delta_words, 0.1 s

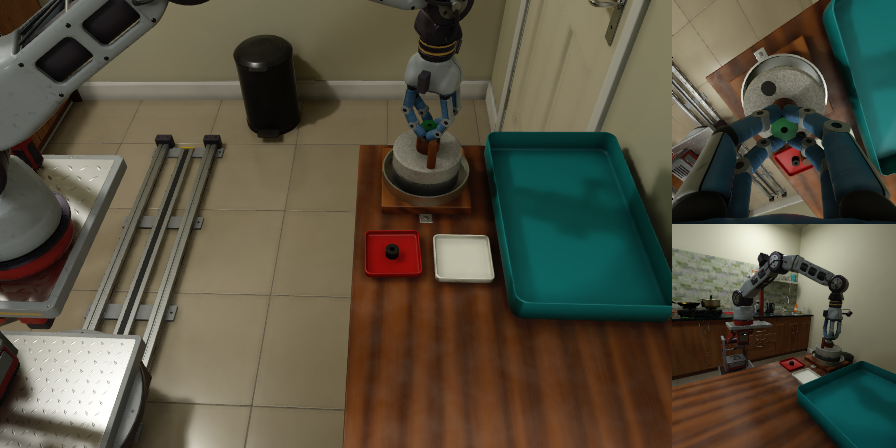R 138 656 814, 0 100 0, 86 0 -52, 0, tips 19 -10 146, 18 6 146, -18 11 147, -18 -6 146. Camera 1624, -4 75 66, 100 5 0

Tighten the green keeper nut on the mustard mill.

R up 16 ccw 1 open 4t500497500i500503499m500503500r500496499
